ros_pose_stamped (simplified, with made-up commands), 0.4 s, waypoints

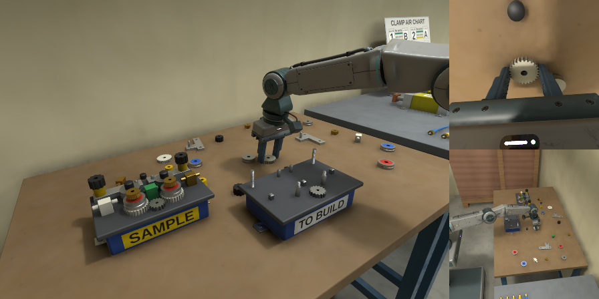R 801 204 16, 18 0 -98, 0 100 0, 45. Base. Camera 269 639 359, 80 -43 -42, -49 -87 -5
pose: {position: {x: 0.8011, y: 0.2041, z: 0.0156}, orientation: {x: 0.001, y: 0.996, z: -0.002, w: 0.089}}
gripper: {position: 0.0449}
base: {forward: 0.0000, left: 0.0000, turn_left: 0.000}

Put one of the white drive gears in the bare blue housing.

pose: {position: {x: 0.7943, y: 0.2052, z: 0.0434}, orientation: {x: 0.018, y: 0.996, z: -0.003, w: 0.089}}
gripper: {position: 0.0349}
